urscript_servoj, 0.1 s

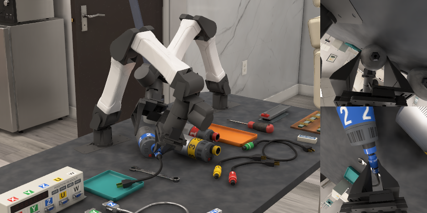R joints 6 24 96 78 103 44, 323 -282 49, -28 -26 -92, 53 76 -37, 21. L joints 84 25 109 0 118 47, 162 -196 34, 53 -60 -60, 52 79 -32, 65. Camera 1443 -1304 661, -70 65 -30, 68 74 -1
servoj([0.1059, 0.4231, 1.6793, 1.3555, 1.8039, 0.7614]) # right
rq_move(185) # right
servoj([1.4683, 0.4289, 1.9010, -0.0072, 2.0546, 0.8225]) # left
rq_move(34) # left

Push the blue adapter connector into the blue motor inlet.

servoj([0.1092, 0.4172, 1.6888, 1.3507, 1.8069, 0.7619]) # right
rq_move(219) # right
servoj([1.4686, 0.4289, 1.9011, -0.0071, 2.0556, 0.8240]) # left
rq_move(68) # left
